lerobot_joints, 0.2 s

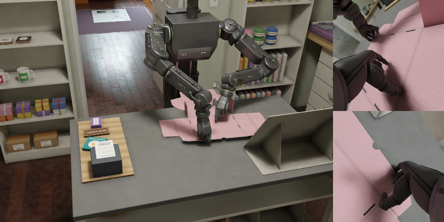R joints 91 17 -119 64 99 -58 38, 587 -101 23, -47 -7 -88, 87 12 -48, 33, tips 13 9 91, 12 72 92, 5 37 63, -8 34 55, -18 33 50. L joints 50 40 -76 118 35 -62 39, 446 38 14, 1 -1 -100, -77 64 -1, 48, tips 13 2 104, 12 -80 106, 5 -37 62, -8 -34 55, -18 -33 50. Torso joints 751. Base. Camera 1840 -615 975, -82 22 -52, 25 97 1
{"right_j1.pos": 91.3, "right_j2.pos": 17.0, "right_j3.pos": -119.4, "right_j4.pos": 64.1, "right_j5.pos": 98.7, "right_j6.pos": -57.8, "right_j7.pos": 38.3, "right_grip.pos": 41, "right_thumb_x.pos": 12.9, "right_thumb_y.pos": 9.1, "right_thumb_z.pos": 90.9, "right_index_x.pos": 12.3, "right_index_y.pos": 72.2, "right_index_z.pos": 92.0, "right_middle_x.pos": 5.2, "right_middle_y.pos": 36.9, "right_middle_z.pos": 62.8, "right_ring_x.pos": -8.2, "right_ring_y.pos": 33.5, "right_ring_z.pos": 55.4, "right_little_x.pos": -17.8, "right_little_y.pos": 32.9, "right_little_z.pos": 50.3, "left_j1.pos": 50.1, "left_j2.pos": 39.7, "left_j3.pos": -76.0, "left_j4.pos": 117.7, "left_j5.pos": 35.1, "left_j6.pos": -61.5, "left_j7.pos": 38.9, "left_grip.pos": 59, "left_thumb_x.pos": 12.8, "left_thumb_y.pos": 1.9, "left_thumb_z.pos": 104.4, "left_index_x.pos": 12.1, "left_index_y.pos": -80.4, "left_index_z.pos": 105.5, "left_middle_x.pos": 5.5, "left_middle_y.pos": -36.8, "left_middle_z.pos": 62.3, "left_ring_x.pos": -8.1, "left_ring_y.pos": -33.8, "left_ring_z.pos": 55.2, "left_little_x.pos": -17.9, "left_little_y.pos": -32.8, "left_little_z.pos": 49.9, "t1.pos": 751.3, "forward.pos": 0.0, "left.pos": 0.0, "turn_left.pos": 0.0}

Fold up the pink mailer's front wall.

{"right_j1.pos": 94.3, "right_j2.pos": 19.0, "right_j3.pos": -119.2, "right_j4.pos": 69.4, "right_j5.pos": 98.2, "right_j6.pos": -59.0, "right_j7.pos": 40.9, "right_grip.pos": 38, "right_thumb_x.pos": 12.8, "right_thumb_y.pos": 8.7, "right_thumb_z.pos": 91.6, "right_index_x.pos": 12.8, "right_index_y.pos": 67.0, "right_index_z.pos": 90.4, "right_middle_x.pos": 5.1, "right_middle_y.pos": 36.6, "right_middle_z.pos": 62.7, "right_ring_x.pos": -8.2, "right_ring_y.pos": 33.5, "right_ring_z.pos": 55.4, "right_little_x.pos": -17.6, "right_little_y.pos": 32.9, "right_little_z.pos": 50.3, "left_j1.pos": 50.0, "left_j2.pos": 39.4, "left_j3.pos": -76.4, "left_j4.pos": 116.9, "left_j5.pos": 35.4, "left_j6.pos": -61.6, "left_j7.pos": 38.5, "left_grip.pos": 59, "left_thumb_x.pos": 11.9, "left_thumb_y.pos": 2.0, "left_thumb_z.pos": 104.3, "left_index_x.pos": 12.4, "left_index_y.pos": -80.6, "left_index_z.pos": 105.6, "left_middle_x.pos": 5.5, "left_middle_y.pos": -36.8, "left_middle_z.pos": 62.4, "left_ring_x.pos": -8.1, "left_ring_y.pos": -33.8, "left_ring_z.pos": 55.4, "left_little_x.pos": -17.7, "left_little_y.pos": -32.9, "left_little_z.pos": 49.9, "t1.pos": 750.9, "forward.pos": 0.0, "left.pos": 0.1, "turn_left.pos": 0.0}
